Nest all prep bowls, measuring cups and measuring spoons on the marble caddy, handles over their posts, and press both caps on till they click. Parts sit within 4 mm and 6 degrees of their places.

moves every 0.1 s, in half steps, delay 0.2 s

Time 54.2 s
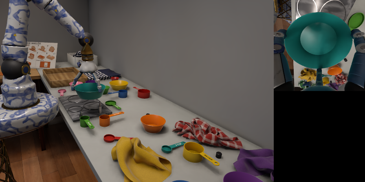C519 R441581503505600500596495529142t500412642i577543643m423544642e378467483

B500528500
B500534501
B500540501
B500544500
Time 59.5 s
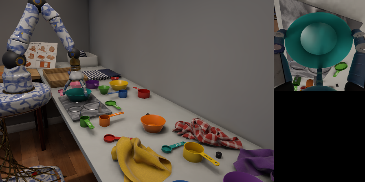C519 R410605552506600500596494528142t500411642i579545642m422545642e362475548

Rt500495497i504503497m496502497
Ri504502497m496502497
Rt500496498
hold
Ri501501499
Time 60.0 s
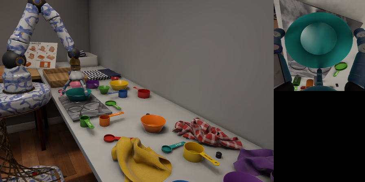C519 R410605552506600500596494529142t500406639i582547639m418547639e362475548

R501492498
R499482497
R498476499
R498478499
R500486500
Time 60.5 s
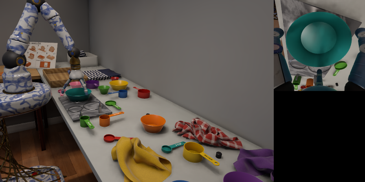C519 R410603552506600500596494528142t500404638i583548638m418548638e360474547

hold
hold
hold
R506480509499498502500t500505503i495497503m504498503
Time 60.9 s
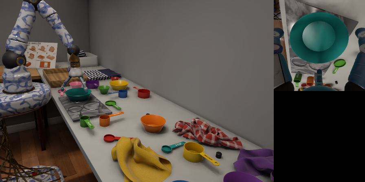C519 R410600552506600500596494528142t500404638i583548638m418548638e358473545

R514462522499494502500t500511507i490494507m509495507
R532468553497486505500t500512508i489494508m510494508
R551482582493478510500t500505503i496498503m504498503
R565492601494474513500t500502500i496498502m506497502
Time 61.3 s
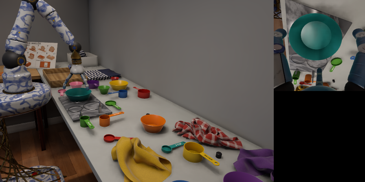C519 R412595555505600500595495532142t500411642i578545642m422545642e356472544

R567498605497472512500t500498499i499499501m503498502
R567502605497472512500t500501501i497498502e556566568
R568504607498472513500t500503502e559576563
R568504607499472512500t500503501i497498501m505497502
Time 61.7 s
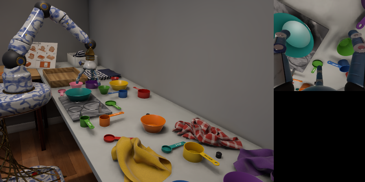C519 R426593577496600495586506550142t500414644i573542645m428542646e365482558

R569502603499472512500t500506502i492496503m509494503
R563502597501474513500t500501500i500500501m500500499
R559504589502476511500i502501500
R546502569502482508500t500498500
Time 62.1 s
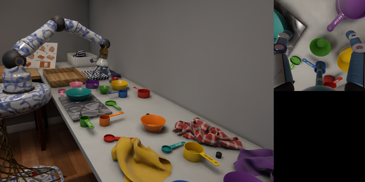C519 R441593600487599490573516567142t500419646i568539647m434538649e379501571

R532502545503488507500m497502499
R518502524503492502500
hold
hold
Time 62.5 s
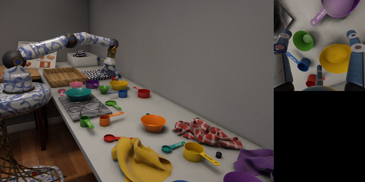C519 R450594613482598488563521575142t500417646i571541647m429541646e394526574

hold
hold
hold
hold
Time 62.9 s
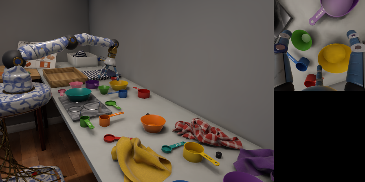C519 R450594614483598489562520576142t500417646i571541647m429541646e395528573

R501498498
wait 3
B500502500
B500510500
B500521499
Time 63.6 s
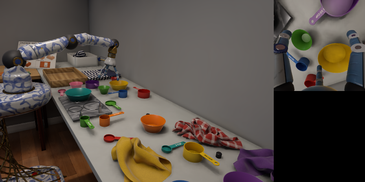C519 R450594614483598489562520576142t500417646i571541647m429541646e395528573

B500531498
B500538498
B499539498
B499535498
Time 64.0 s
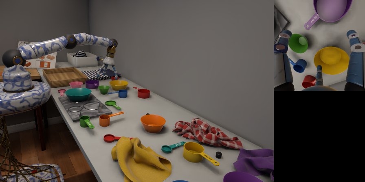C519 R446594621483598489562520576142t500417646i571541647m429541646e391528580

B500527498
B500516499
hold
hold
